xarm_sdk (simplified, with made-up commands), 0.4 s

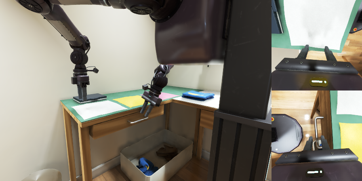R 336 -34 775, 24 34 -91, 97 0 26, 28. L 521 254 877, 0 0 -100, -100 -2 0, 56. Base. Camera -169 450 1031, 76 -63 -17, -64 -77 0
right.set_servo_cartesian([336.4, -34.1, 774.5, 164.0, -19.3, 95.5])
right.set_gripper_position(219)
left.set_servo_cartesian([521.0, 253.9, 876.7, 180.0, -0.1, -88.9])
left.set_gripper_position(431)
base.move(0.0, 0.0, 0.0)

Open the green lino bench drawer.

right.set_servo_cartesian([337.0, -32.2, 772.6, 164.0, -19.3, 95.5])
left.set_servo_cartesian([520.9, 253.4, 877.2, 179.9, -0.1, -90.0])
